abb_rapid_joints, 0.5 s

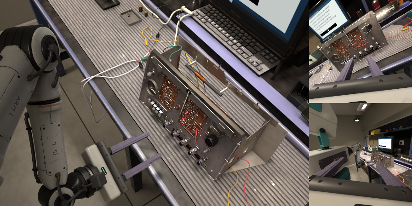R joints 49 30 -15 102 -46 89 -26, 351 -67 400, -41 91 -7, 89 38 -27, 128. L joints 38 98 -115 139 -35 -99 -60, 247 559 75, 60 74 -29, 64 -67 -39, 52. Torso joints 405. Camera 328 219 748, -12 58 -81, 98 21 0
T_ROB_R: MoveAbsJ [49.0,30.2,-15.4,102.4,-45.8,89.1,-25.6], vmax, fine, tool0;
T_ROB_R: g_MoveTo 128.0;
T_ROB_L: MoveAbsJ [38.3,98.0,-115.4,138.8,-34.7,-99.0,-59.6], vmax, fine, tool0;
T_ROB_L: g_MoveTo 51.5;
Set_torso [404.6];

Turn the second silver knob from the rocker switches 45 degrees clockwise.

T_ROB_L: MoveAbsJ [34.8,93.4,-119.5,138.0,-43.4,-109.1,-57.2], vmax, fine, tool0;
T_ROB_L: g_MoveTo 69.7;
